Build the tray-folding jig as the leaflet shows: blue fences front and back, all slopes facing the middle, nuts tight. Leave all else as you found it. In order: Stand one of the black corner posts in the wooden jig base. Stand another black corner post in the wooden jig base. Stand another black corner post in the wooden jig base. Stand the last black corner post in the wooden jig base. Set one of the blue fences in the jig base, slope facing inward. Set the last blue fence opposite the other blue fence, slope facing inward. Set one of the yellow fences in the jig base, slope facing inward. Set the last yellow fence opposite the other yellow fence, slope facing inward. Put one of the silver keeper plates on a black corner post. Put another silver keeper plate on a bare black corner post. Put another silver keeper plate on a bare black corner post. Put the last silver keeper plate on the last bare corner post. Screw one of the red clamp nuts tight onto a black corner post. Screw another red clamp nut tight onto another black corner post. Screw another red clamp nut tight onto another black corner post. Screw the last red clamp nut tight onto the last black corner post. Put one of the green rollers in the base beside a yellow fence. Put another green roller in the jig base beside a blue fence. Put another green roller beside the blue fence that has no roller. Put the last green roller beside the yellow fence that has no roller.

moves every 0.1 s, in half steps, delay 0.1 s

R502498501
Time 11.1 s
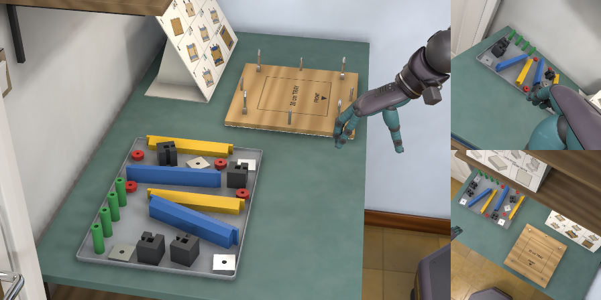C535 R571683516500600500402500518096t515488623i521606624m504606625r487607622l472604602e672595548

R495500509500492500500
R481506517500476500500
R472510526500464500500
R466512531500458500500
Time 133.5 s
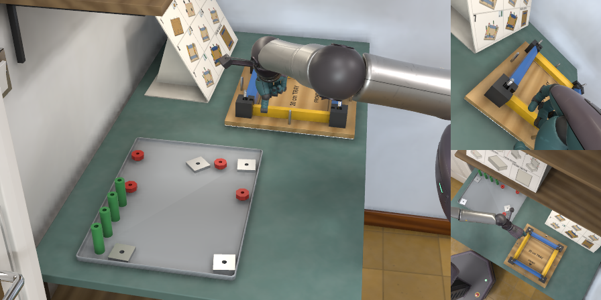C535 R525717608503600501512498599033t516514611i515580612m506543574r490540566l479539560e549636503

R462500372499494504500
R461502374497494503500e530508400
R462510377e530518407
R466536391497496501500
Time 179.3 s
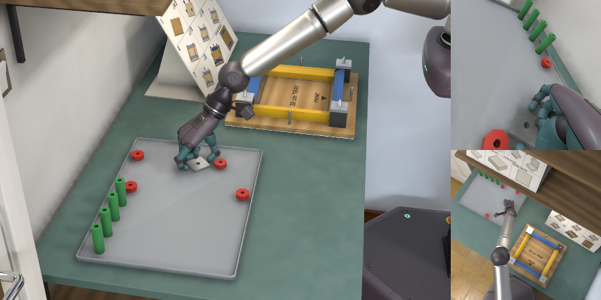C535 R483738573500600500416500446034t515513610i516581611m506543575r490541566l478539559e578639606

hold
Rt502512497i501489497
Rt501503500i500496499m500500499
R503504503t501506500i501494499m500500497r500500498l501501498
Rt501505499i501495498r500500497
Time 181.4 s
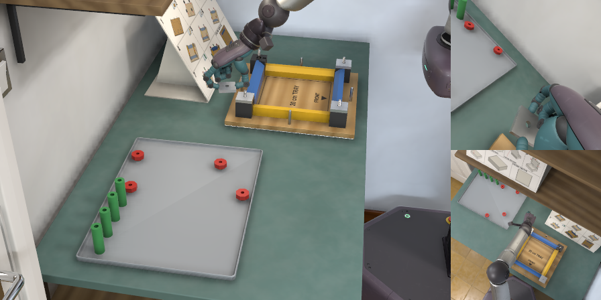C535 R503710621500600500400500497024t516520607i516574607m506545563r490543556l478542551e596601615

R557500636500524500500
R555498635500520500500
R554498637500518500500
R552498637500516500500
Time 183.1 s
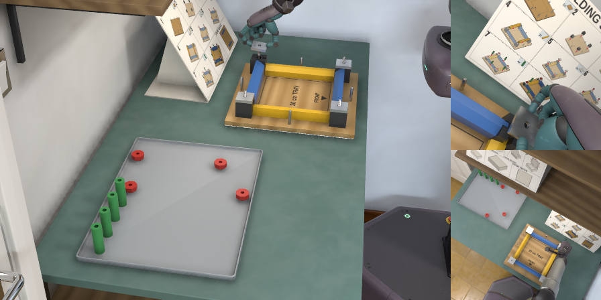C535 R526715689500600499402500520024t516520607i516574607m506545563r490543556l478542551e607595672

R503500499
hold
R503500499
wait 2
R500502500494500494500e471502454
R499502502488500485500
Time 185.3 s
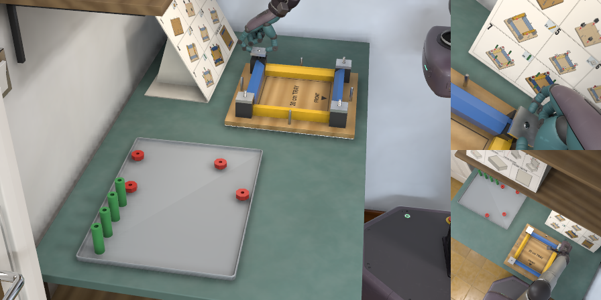C535 R526720689507600494402508520024t516520607i516574607m506545563r490543556l478542551e600598665

R502520501499500502500
hold
hold
hold
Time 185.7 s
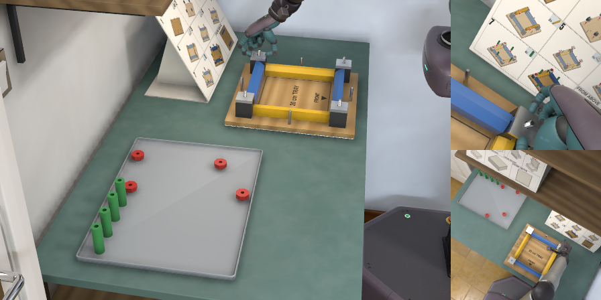C535 R526723690506600493402507519024t516520606i516574608m506545563r490543556l478542551e600600669

hold
Rt500504500i501496499
Rt500501500i500499500
Rt498498501i499502500
Rt499495502i499504500
Rt499493506i499507504m500499503r500499502l500499501
Rt499493505m500499506r500499504l500500503
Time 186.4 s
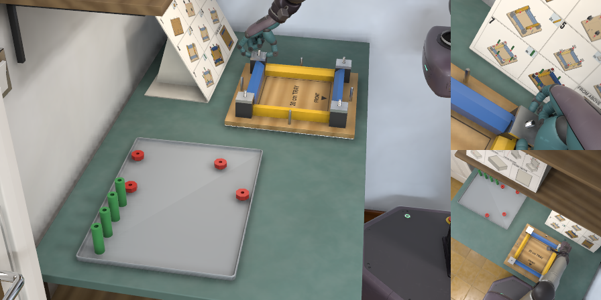C535 R526724690506600493402507519029t515517607i516577608m506545563r490543556l478542551e600600670

R503498499t500497502l500499504
Ri500500501m500500506r500499506
Rt500501499i500499500m500500506l501498504
Rm500500505r500499505
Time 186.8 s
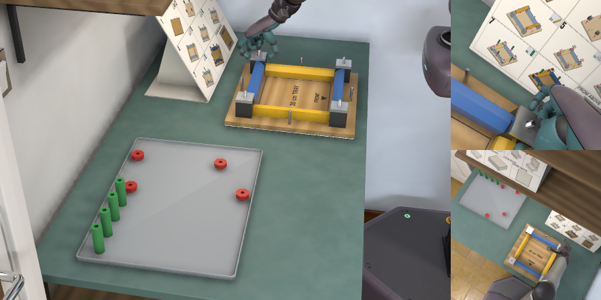C535 R525724690506600493402507519035t515512611i515581612m506543570r490541562l478541555e600600670

R502486501r500500502l501499503
R502462501r500500502
R503436499m500500501l500500502
R503412499
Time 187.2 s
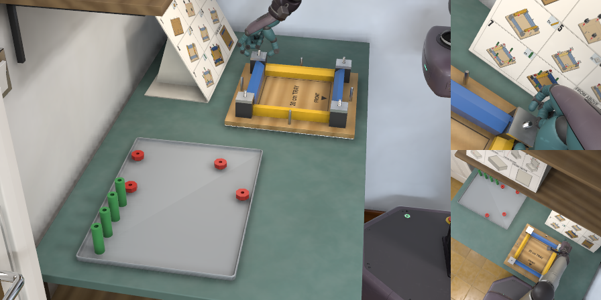C535 R525720690506600493402507519034t515513610i515581612m506543574r490540565l479539559e600599669

R503420499
R503446499
hold
hold
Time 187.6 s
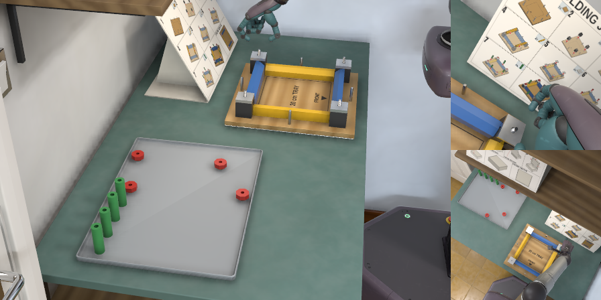C535 R526709689506600494402507519034t515513610i515581612m506543574r490540566l478539560e604593660

hold
hold
Rt501498503i500503504m500500504
Rt503492510i502511511m499505523
Rt500484513i503520512m499528544
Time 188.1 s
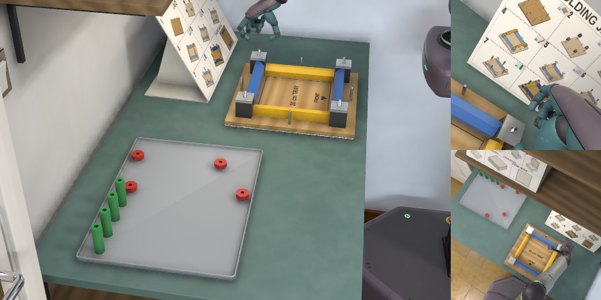C535 R526708689506600493402507519036t515512612i515583614m506543577r490540566l478539560e604592659

Rt499479509i505520507m499552544
Rt501484503i506509503m500553527
Rt501492500i506502501m502538508
Rt499496499i504502500m501518500
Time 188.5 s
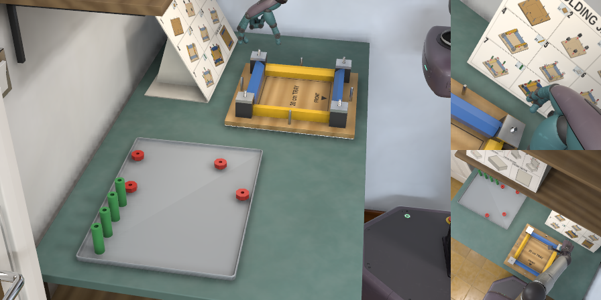C535 R526708689506600493402507519094t516490623i521604624m505594626r490540566l478539560e604592659

Rt498498500
Rt499503501i500499500m500498500
R500494483500494500500t500517501i500485501m500488500
R497486459500488500500
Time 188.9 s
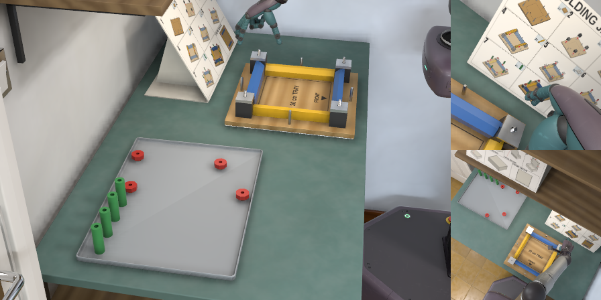C535 R526708689506600493402507519096t515490623i524604625m506604625r490540566l478539560e604592659

R493484423502480501500t500513500i500488500m500488500
R490488395501472503500t500512500i500489500m500488500
R489494373501466503500t500515500i500488500m500488500
R489498367501464503500t500508500i500488500m500488500
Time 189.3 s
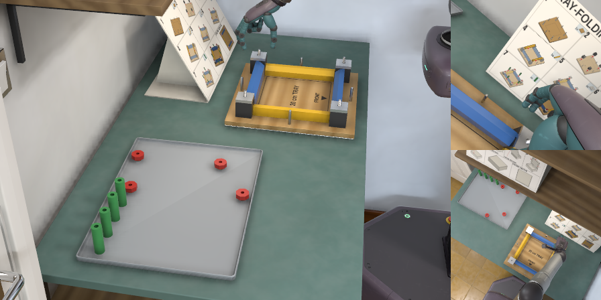C535 R524707679506600495401507509067t515507624i524588625m506589625r490540566l478539560e605591656

R486498362501464503500t500504500i500495500m500489500
R486498362501464503500t500502500i500495500m500495500
R486498362501464503500m500496500
R488498363501464503500t500503500e487504459
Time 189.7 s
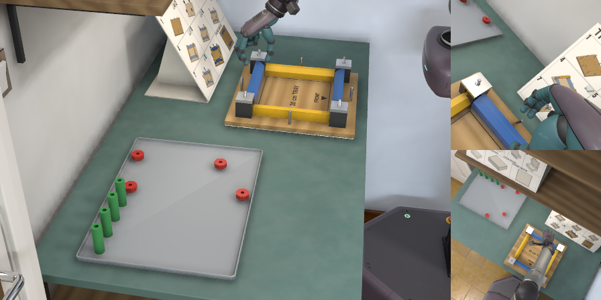C535 R522706653506600497401505486044t515517624i524576626m506576625r490540566l478539560e606589652

R488498363499464502500t500503500i500498500m500496500l501500499e483506456
R488498363499462502500t499500500i500499500m501500500l501500500e482510456
R488498363499462502500t500501500
R488498364499464502500i500501500
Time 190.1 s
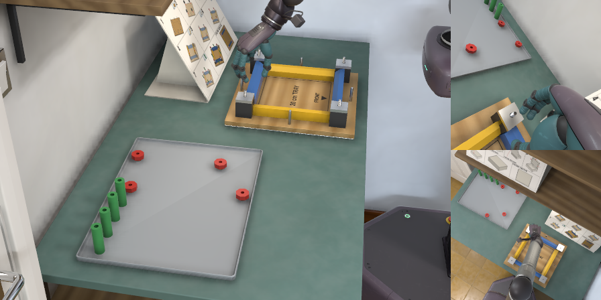C535 R519706630505600499406505465040t515519624i524574625m506573625r490540566l479539559e603590645

R488498364499464502500
R488498364499464504500
R488498364499464504500
R488498363499464504500
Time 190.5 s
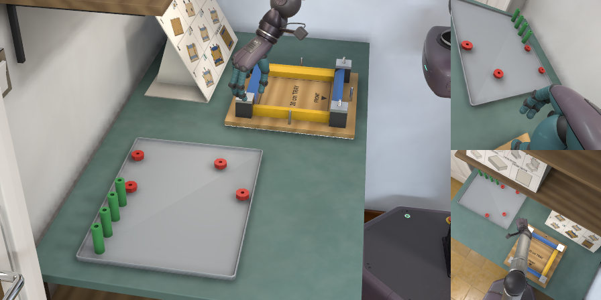C535 R517706607504600500416503446040t515519624i524575626m507575625r490540566l479539560e600593637

R488498364499464502500
R488498364499464502500
R488498364499464504500e475540438
R488498364499464504500
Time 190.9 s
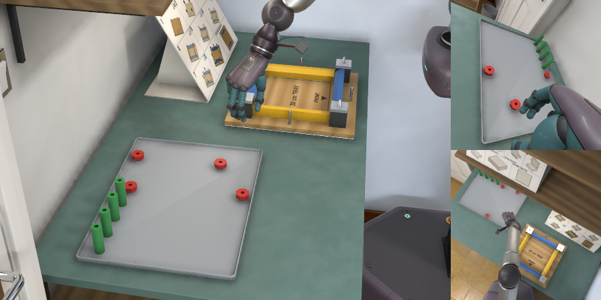C535 R515706586503600501428503431040t515519624i524575626m507575625r490540566l479539560e596598629

R488498364499464504500
R488498364499464504500
R488508369499464504500
R491524374499466502500
